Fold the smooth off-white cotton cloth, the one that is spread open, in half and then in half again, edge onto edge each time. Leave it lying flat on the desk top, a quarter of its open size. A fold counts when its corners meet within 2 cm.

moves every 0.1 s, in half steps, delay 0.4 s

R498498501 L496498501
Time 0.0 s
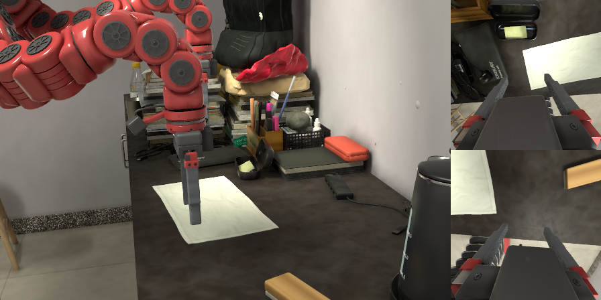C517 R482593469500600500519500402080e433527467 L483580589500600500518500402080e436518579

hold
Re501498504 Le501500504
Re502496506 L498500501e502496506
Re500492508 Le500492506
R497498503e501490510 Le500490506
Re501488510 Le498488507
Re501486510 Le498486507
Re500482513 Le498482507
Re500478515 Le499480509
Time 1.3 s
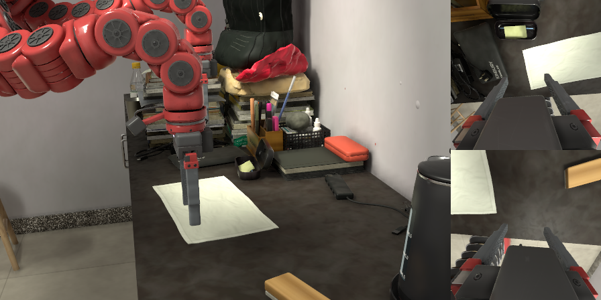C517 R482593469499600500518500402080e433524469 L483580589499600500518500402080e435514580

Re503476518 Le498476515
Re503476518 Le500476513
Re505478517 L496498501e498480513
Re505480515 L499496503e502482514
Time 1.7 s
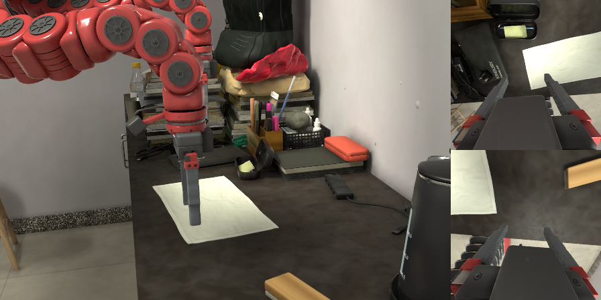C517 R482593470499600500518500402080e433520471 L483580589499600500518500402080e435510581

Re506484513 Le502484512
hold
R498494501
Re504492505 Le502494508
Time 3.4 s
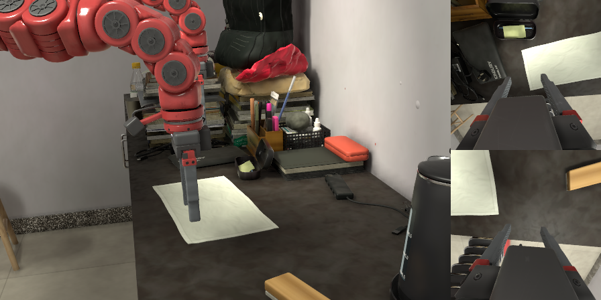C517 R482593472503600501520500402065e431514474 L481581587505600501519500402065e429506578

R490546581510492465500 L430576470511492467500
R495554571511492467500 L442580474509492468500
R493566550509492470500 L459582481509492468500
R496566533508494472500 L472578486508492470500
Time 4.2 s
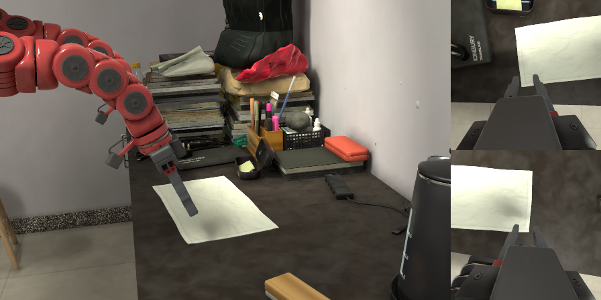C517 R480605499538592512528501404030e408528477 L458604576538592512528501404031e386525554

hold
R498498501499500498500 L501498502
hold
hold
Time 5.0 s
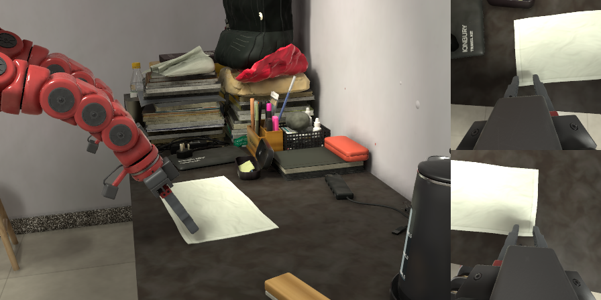C517 R479613501547587515531500405030e403534478 L455613575547587516531500405031e380531554

hold
hold
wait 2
R499502503 L498502501
R499506503 L498506501
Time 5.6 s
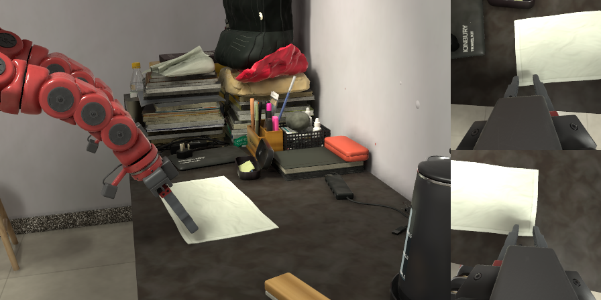C517 R479613501548587515531500405030e402534478 L455613575547587515531500405031e379531553

R499508503 L498508501
R498508501 L498508501
R498508501 L498508501
R498510501 L498510501
R498510501 L498510501
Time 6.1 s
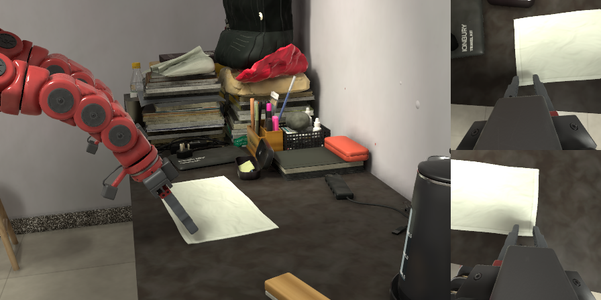C517 R479614501548587515531500405030e402534478 L455614575547587515531500405031e379531554

R498510501 L498510501
R498510501 L498510501
R499510503 L497512499
R501510502 L496514499
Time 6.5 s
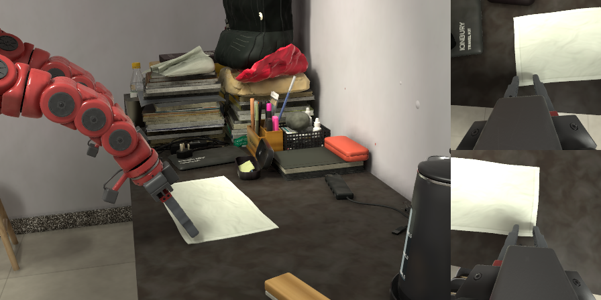C517 R479615501548587515531500405030e403535479 L455615575548587516531500405031e380532554

R501510502 L496514501
R498498501 L498498501
hold
hold
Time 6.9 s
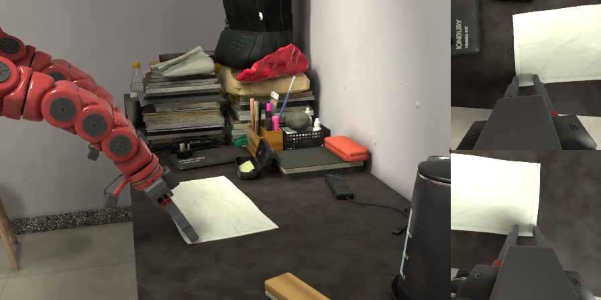C517 R479618501547587515531500405030e403536480 L455618575548587516531500405031e380533555

hold
hold
hold
hold
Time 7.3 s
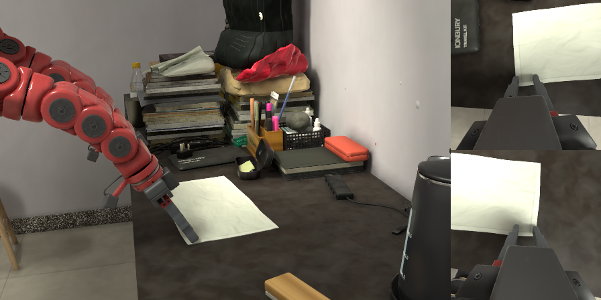C517 R479618501548587515531500405030e403537480 L455618575548586515531500405031e380534555

L499500503
R501500502500500500492 L499502503500498500492
L500502500
R500500506500500500490 L501500496500500500490
R498500507500500500493 L500500494
R497500509500500500490 L502502493500500500491
R495500510 L502502493500500500492
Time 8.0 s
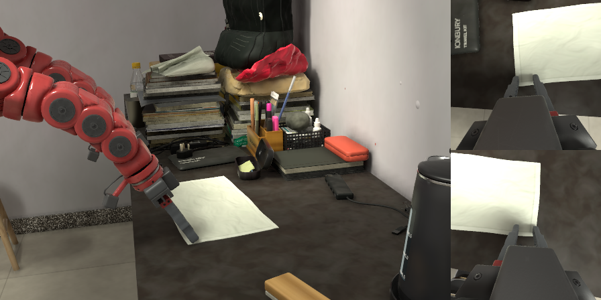C517 R479618501547587515531500405030e403537480 L455618575548587516531500405027e380534555

R495500510500500500495 L502502493500500500495
R495500510500500500495 L502500493
R497500509 L501502491
hold
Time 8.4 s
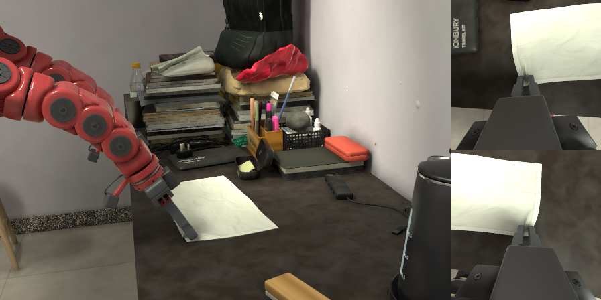C517 R479618502547587515531500405011e403537481 L456618574548587516531500405007e381534555

hold
hold
R496488499 L496488499
R492470496500498500500 L491470499
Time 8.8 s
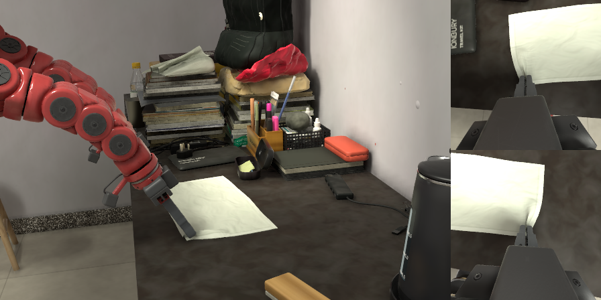C517 R478618504548587515531500405003e403537481 L456618572548586516531500405002e381533554

R489438491 L487438498
R479410488 L479410498
R469388489502500499500 L467390494e457438469
R460382487 L460382494e442444481
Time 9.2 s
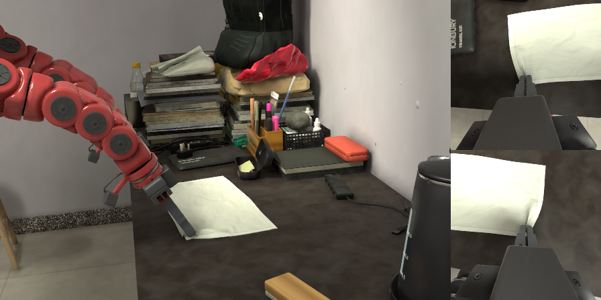C517 R478618504548587515531500405003e402537482 L456618572548587515531500405002e381533554

R454382487 L453384490e431456492
R448390487 L450390486e427466502
R451394492e448452483 L458390488e438480515
R465394494e458478505 L474388489e459484515
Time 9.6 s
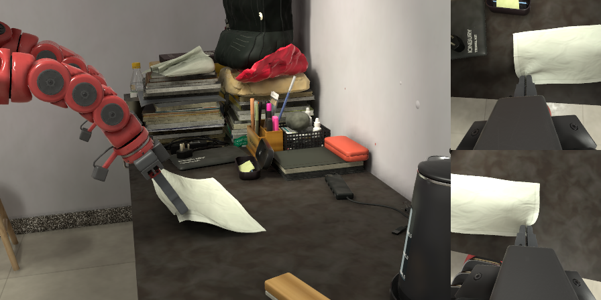C517 R475602502548586515531500405003e398530475 L452602571547587515530499405002e376525549

R492404500e483494514 L494400495
R516424503 L513424502
R535466510 L534466508
R547510517 L549508516
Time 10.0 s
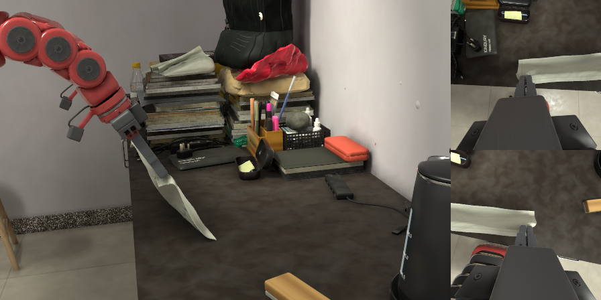C517 R467583500548587515531500405003e390518469 L444583569548587515530500405002e364518550

R562548523 L563546522
R573574527 L573574525
R582588529 L582588529
R587592531 L587594530
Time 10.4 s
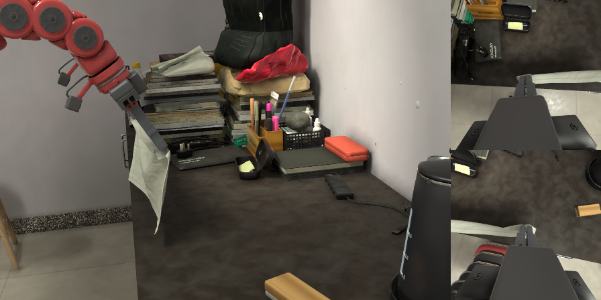C517 R469572501547587516531500405003e390517471 L447572569547587516531500405002e364516550

R585590532 L587590531
R579588532 L581588531
R560580525 L560584525
R529576514 L531576513
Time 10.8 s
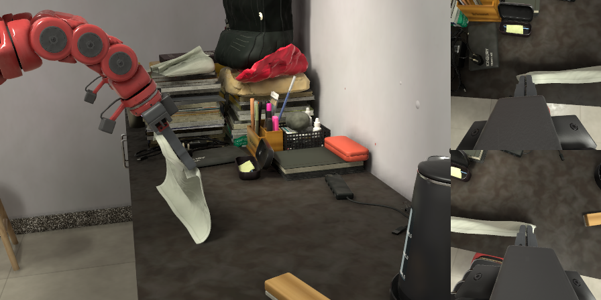C517 R481583504547587517532501405003e402523475 L458583573547587517531501405002e377523552

R503560503 L501562502
R482544495 L481546493
R479526492 L479526494
R486510494
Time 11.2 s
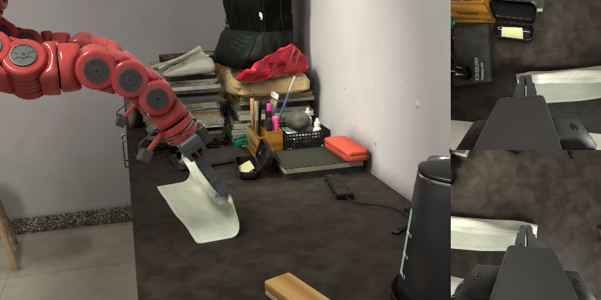C517 R495599509547587517532502405003e415531485 L473599578547587517531501405002e391531560

hold
R500498500
hold
L496498499
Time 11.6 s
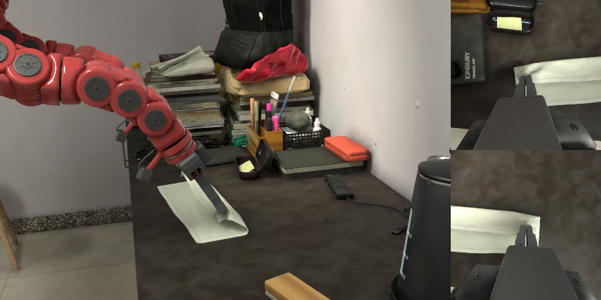C517 R494609509547587516531501405003e415534488 L472609578548586516531500405002e392535563

R493498498 L491500497
R483502493 L481502493
R473506487500498500500 L471506488500498500500
R463508482 L464510484
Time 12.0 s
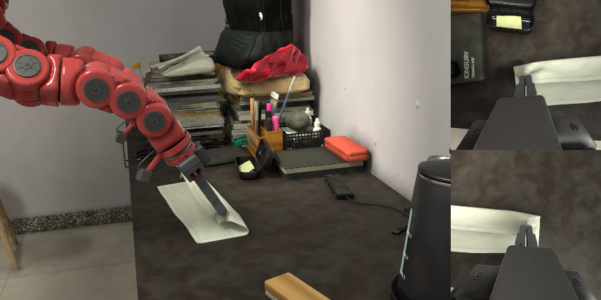C517 R494609509547587516531500405003e415535488 L472609578548587516531500405002e391535563

R458510480 L459512481
R451514478498498501500 L456512480500498500500
R457516482 L461514481
R469518493 L471516482
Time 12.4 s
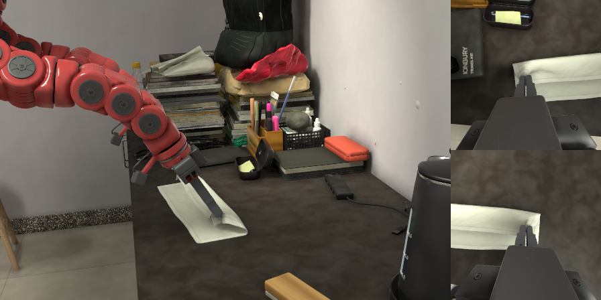C517 R491610508547587516532500405003e413535487 L469610576547587516531500405002e389535562

R481518506 L488518483
R486518515 L499518484
R490516514 L502518487
R494514508 L500516492498500501500
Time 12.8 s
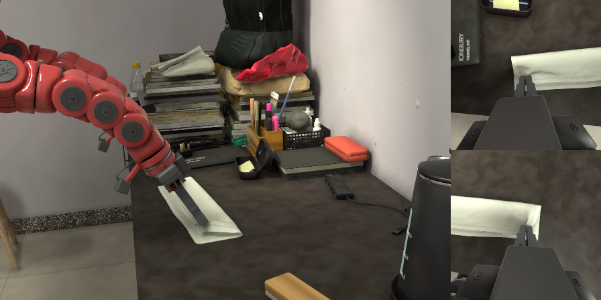C517 R484612504547587516533500405003e406536483 L462612573547587516532500405002e383536560

R497512499 L496512501
R503510489500500500510 L493508513498500501510
R505506484 L491506519500500500500
R507502483499500498516 L492504521500500500514
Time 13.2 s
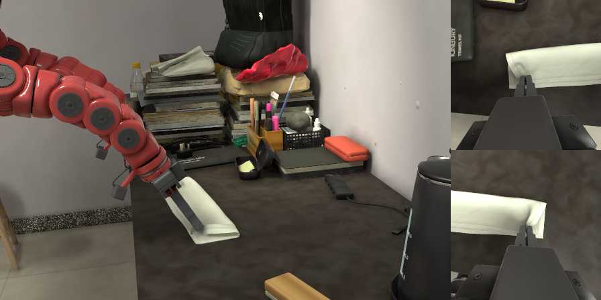C517 R482616506547587516533500406003e405538484 L461616570547587516532500405002e383537559

R506498486 L493502517
R503498489500500500507 L493500513500500500507
R503498489500500500500 L495500510
R501498491500500500506 L495500510500500500506
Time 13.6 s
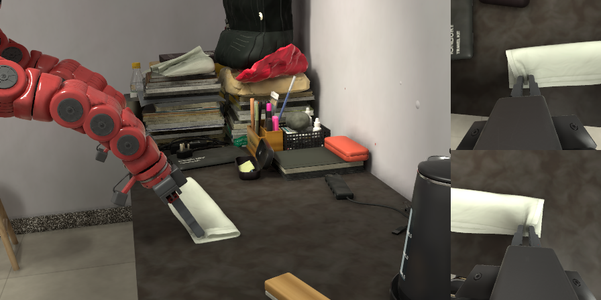C517 R482618504547587516533500406018e405538484 L461618572547587516533500405018e383538560

R501498491 L495500510
R502498493 L495500510
R500498494
hold
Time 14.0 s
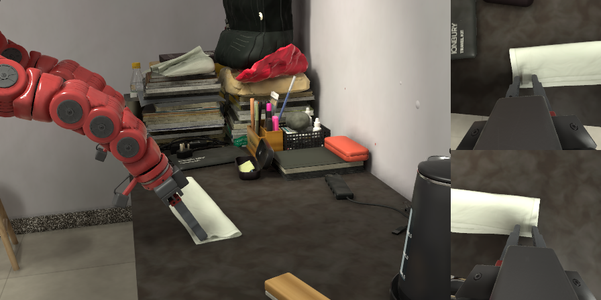C517 R483618502547587516533500406031e406538483 L460618574547587516533500405031e382538561

hold
hold
R498492501 L499488503
R499482503 L499476503
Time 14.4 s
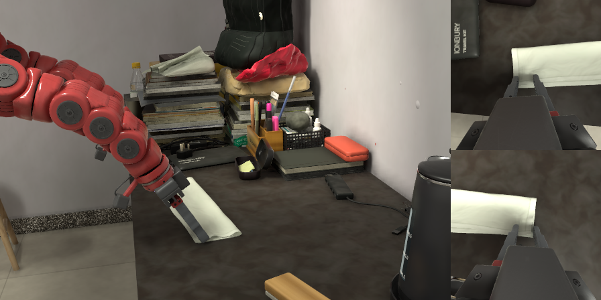C517 R484618501547587516533500406032e407538483 L459618575547587516533500405031e381538562

R497468509 L496454508
R494458521500500500503 L492438515
R489454539 L489426533
R483458552500500500504e488490508 L481424548
R477468568e487498519 L473428569502500499500
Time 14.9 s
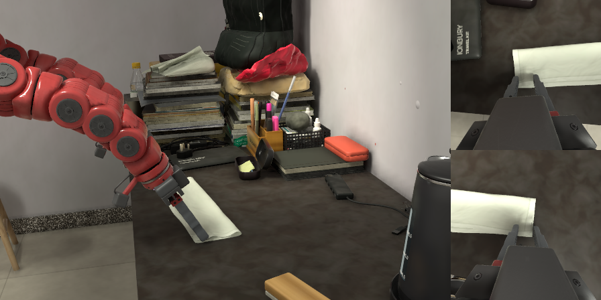C517 R484617500547587516533500406032e406537482 L459617576547587516533500405032e381538562

R476476577 L469432587e475488529
R474486586 L465442601e477496541
R474492586 L462452608
R475500587 L459466611
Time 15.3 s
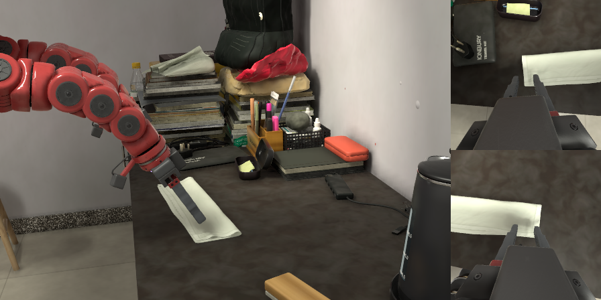C517 R482609507547587516533500405036e404535482 L457603581547587515532499405032e377534561

R474506586 L459474611
R474516577 L462480606
R476520564 L464486593
R485520545 L471492568
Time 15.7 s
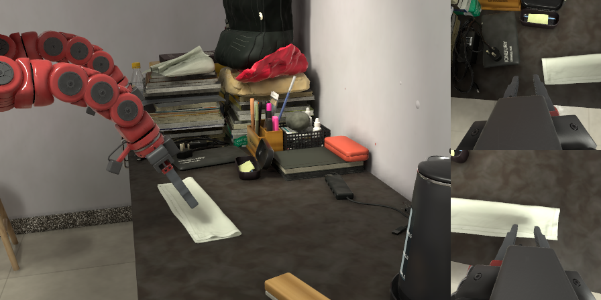C517 R478607521547587516532500405036e402537489 L451594598548587516532499405032e373533568

R489516526 L481494546
R496510514 L489496524
R497502505
hold
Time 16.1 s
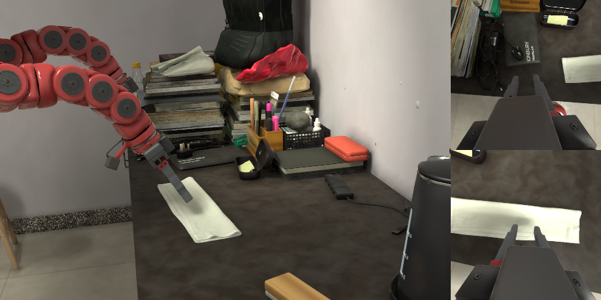C517 R474610534547587516532500405036e399540499 L445591616548587516532500405032e370535579

hold
hold
hold
hold
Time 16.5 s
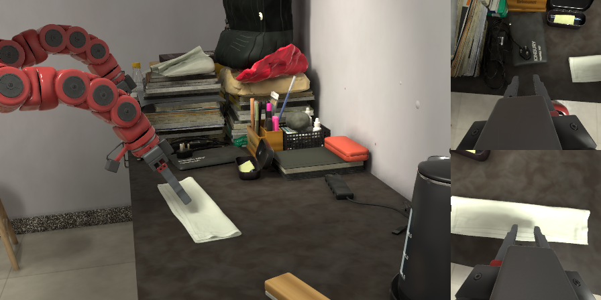C517 R474612537547587516533500405036e399542502 L444591621547587516532500405032e370536582

R498500501
R497504503
R495512504
R495518506500502500500
R495524504
R497524503
R496520501
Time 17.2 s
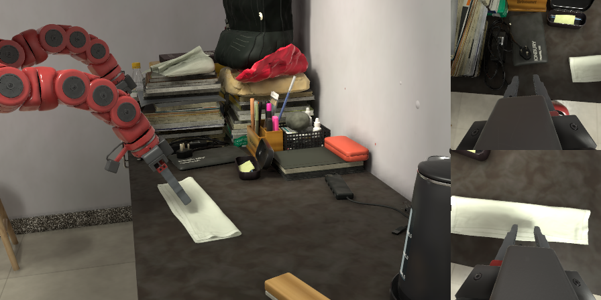C517 R473613537547587516533500405036e399542502 L444591620547587516533500405032e370536582

R498512501
R497506499
hold
R497500499
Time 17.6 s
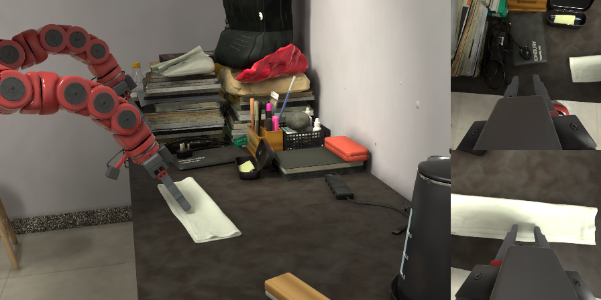C517 R473617538547587516532500405036e399543504 L444591621547587516533500405032e370536582

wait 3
R498502501
R496502501500502500491
R497502503
R497502503500500500490
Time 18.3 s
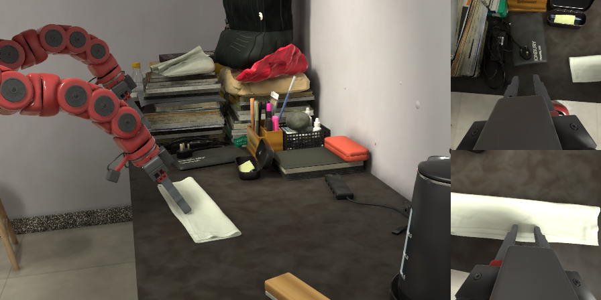C517 R473618538547587516532500405036e399544504 L444591621547587516533500405032e370536582

R497502503500500500490
R496502501500500500490
R497502499500500500493
R499502496500500500492
R501502496500500500495
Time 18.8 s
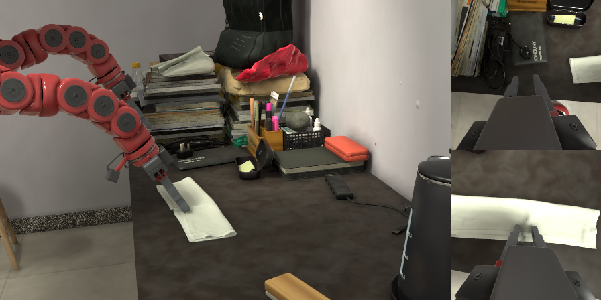C517 R473618538548587515531500405026e399544505 L444591621547587516533500405032e370536582

hold
R499502496
R499502496
hold
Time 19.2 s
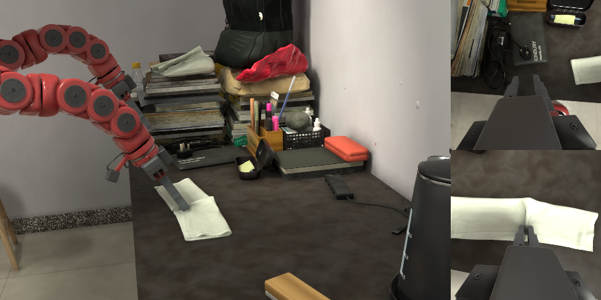C517 R473618539548586516531500405008e398544505 L444591621547587516533500405032e370536582

R499502496
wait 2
R499488496
R500476494499500503500
R504448486
R507424477
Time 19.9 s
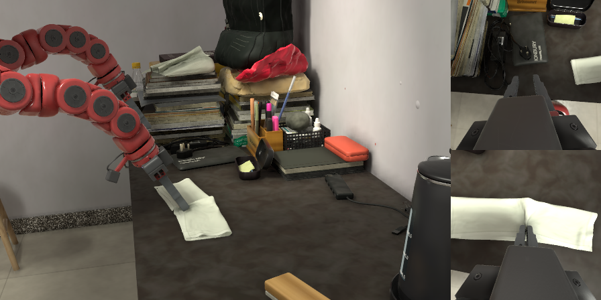C517 R473618538548586516531500405004e399544504 L444591621547587516533500405032e370536582

R512402465
R517392453
R519390446
R519392440
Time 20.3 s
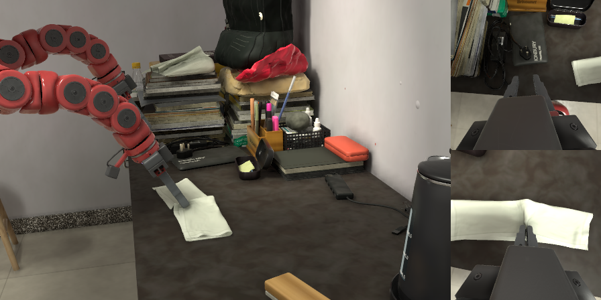C517 R473616537547587515531500405004e399543503 L444591621547587516533500405032e370536582

R519390440
R519390440
R517394448
R516402457
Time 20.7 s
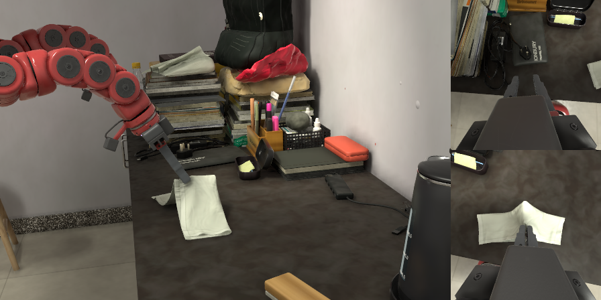C517 R476597530547587515531500405004e400536495 L444591620547587516533500405032e370536582

R509424470
R507446481
R501472491
hold
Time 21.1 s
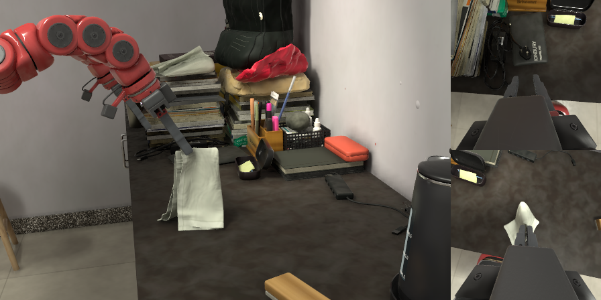C517 R479578520547587516531500405004e403528488 L444591620547587516533500405032e370536582

hold
hold
hold
R493500513
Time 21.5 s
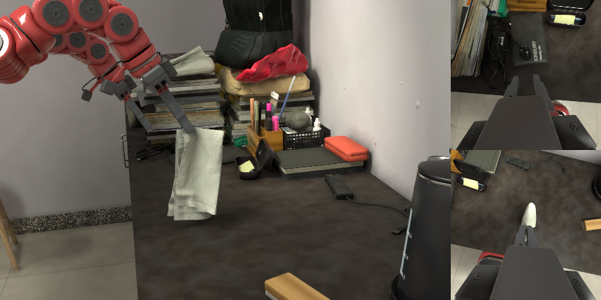C517 R480568516547587515531500405004e405524486 L444591620547587516533500405032e370536582

R488504529502500499500
R480518557e492510521
R473530580
R464544599
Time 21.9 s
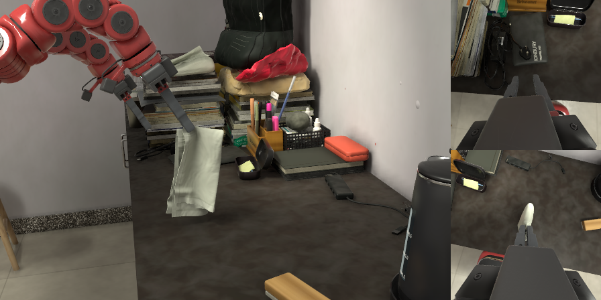C517 R480568516547587515531500405004e406524486 L444591620547587516533500405032e370536582

R459550609
R457558612
R459564609
R459572605
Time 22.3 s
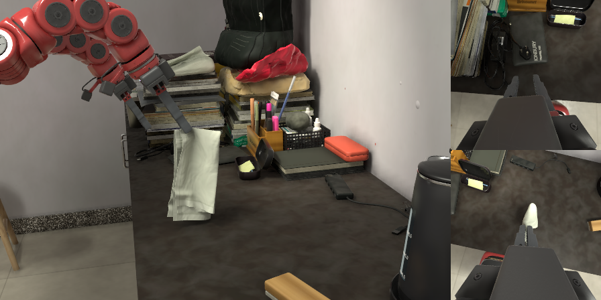C517 R478571524547587516531500405004e405526490 L444591620547587516533500405032e370536582

R463576602
R463584595
R464586593
R466588592
